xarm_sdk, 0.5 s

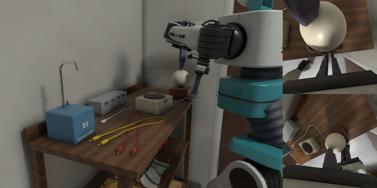R 523 -22 188, -28 29 -91, -16 -95 -25, 0. L 464 -82 41, 16 13 -98, 63 -78 0, 13. Base. Camera -415 737 314, 86 -45 -24, -47 -88 0
right.set_servo_cartesian([522.5, -22.0, 188.4, -164.5, 18.3, -4.5])
right.set_gripper_position(0)
left.set_servo_cartesian([463.9, -81.9, 41.5, -179.8, -11.7, 38.7])
left.set_gripper_position(86)
base.move(0.0, 0.0, 0.0)

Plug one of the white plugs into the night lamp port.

right.set_servo_cartesian([522.7, -21.7, 176.5, -164.9, 18.6, -4.5])
right.set_gripper_position(3)
left.set_servo_cartesian([476.6, -72.4, 41.6, -179.8, -11.5, 38.7])
left.set_gripper_position(1)
base.move(-0.2, -0.1, 0.0)
